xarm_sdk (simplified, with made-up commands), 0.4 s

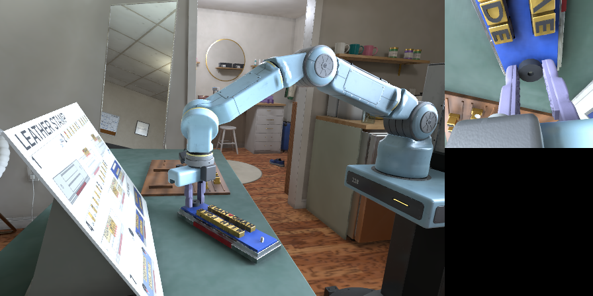R 734 69 40, -1 -1 -100, 86 50 -1, 25. Base. Camera 842 710 312, -24 -95 -21, -97 24 4
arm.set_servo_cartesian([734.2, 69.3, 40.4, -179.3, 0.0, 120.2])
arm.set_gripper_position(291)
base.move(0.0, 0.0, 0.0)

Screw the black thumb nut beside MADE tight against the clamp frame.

arm.set_servo_cartesian([732.7, 79.5, 40.4, -179.7, 0.6, 68.6])
arm.set_gripper_position(3)
base.move(0.0, -0.2, 0.0)
